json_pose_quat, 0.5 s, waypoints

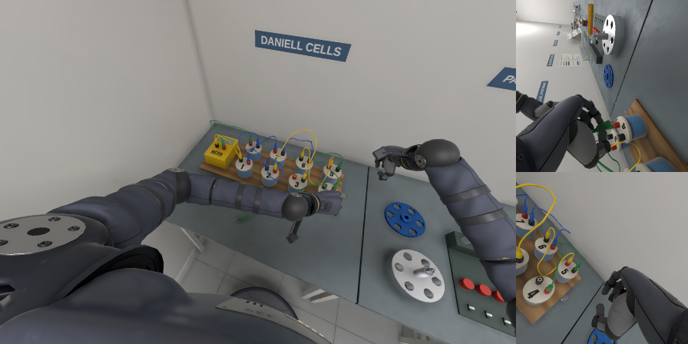R 621 -211 238, 0 -4 -100, 98 21 0, 9, tips 18 30 107, 18 64 108, 6 44 74, -10 40 66, -21 39 60. L 506 -75 160, 75 5 -66, -7 100 0, 2, tips 18 -34 106, 19 -58 108, 7 -45 65, -10 -42 58, -22 -41 53. Base. Camera 119 26 752, 56 21 -80, 35 -94 0
{"right": {"position": [0.621, -0.211, 0.238], "rotation": [0.015, 0.630, 0.776, -0.014], "gripper": 0.009, "thumb": [0.018, 0.030, 0.107], "index": [0.018, 0.064, 0.108], "middle": [0.006, 0.044, 0.074], "ring": [-0.010, 0.040, 0.066], "little": [-0.021, 0.039, 0.060]}, "left": {"position": [0.506, -0.075, 0.160], "rotation": [0.413, -0.031, 0.910, 0.013], "gripper": 0.002, "thumb": [0.018, -0.034, 0.106], "index": [0.019, -0.058, 0.108], "middle": [0.007, -0.045, 0.065], "ring": [-0.010, -0.042, 0.058], "little": [-0.022, -0.041, 0.053]}, "base": [0.000, 0.000, 0.000]}

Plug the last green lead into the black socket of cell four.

{"right": {"position": [0.635, -0.211, 0.243], "rotation": [0.017, 0.647, 0.762, -0.017], "thumb": [0.018, 0.031, 0.106]}, "left": {"position": [0.555, -0.078, 0.161], "rotation": [0.514, 0.104, 0.849, -0.064], "gripper": 0.000, "thumb": [0.018, -0.037, 0.105], "index": [0.019, -0.055, 0.106], "ring": [-0.010, -0.041, 0.059], "little": [-0.021, -0.041, 0.053]}}
